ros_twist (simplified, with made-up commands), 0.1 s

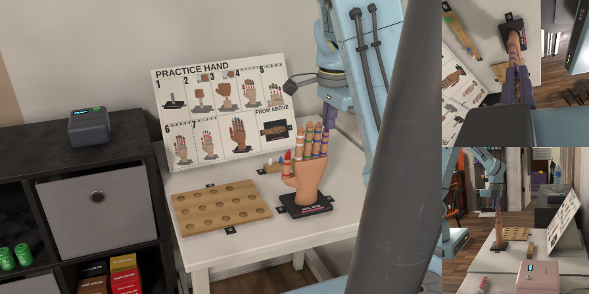R 417 -65 232, -4 1 -100, -100 1 4, 6. Base. Camera -216 359 608, 83 -23 -51, -28 -96 -3

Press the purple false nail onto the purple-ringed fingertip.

twist: {linear: {x: 0.000, y: 0.000, z: 0.000}, angular: {x: 0.00, y: 0.00, z: 0.00}}
gripper: {position: 0.014}
cmd_vel: {linear: {x: 0.000, y: 0.000}, angular: {z: 0.00}}
